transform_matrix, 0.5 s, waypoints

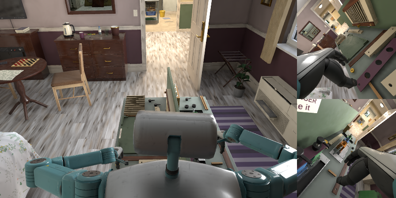R 485 -320 211, 1 -4 -100, 100 0 1, 52, tips 16 13 125, 21 80 125, 5 79 126. L 438 239 145, 9 -1 -100, -99 5 -9, 60, tips 15 -9 125, 21 -84 125, 4 -85 125. Base. Camera -331 52 1050, 84 2 -54, 1 -100 -2
right matrix: -0.003 1.000 0.011 0.485 0.999 0.003 -0.044 -0.320 -0.044 0.011 -0.999 0.211; gripper: 0.052; thumb: 0.016 0.013 0.125; index: 0.021 0.080 0.125; middle: 0.005 0.079 0.126
left matrix: -0.052 -0.994 0.093 0.438 -0.999 0.051 -0.012 0.239 0.008 -0.093 -0.996 0.145; gripper: 0.060; thumb: 0.015 -0.009 0.125; index: 0.021 -0.084 0.125; middle: 0.004 -0.085 0.125
base: 0.000 0.000 0.000

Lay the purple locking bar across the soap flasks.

right matrix: -0.003 1.000 0.012 0.484 0.999 0.003 -0.042 -0.320 -0.042 0.011 -0.999 0.211; gripper: 0.037; thumb: 0.016 0.024 0.124; index: 0.021 0.071 0.124; middle: 0.005 0.073 0.125
left matrix: 0.128 -0.992 0.002 0.460 -0.992 -0.128 -0.003 0.166 0.004 -0.002 -1.000 0.063
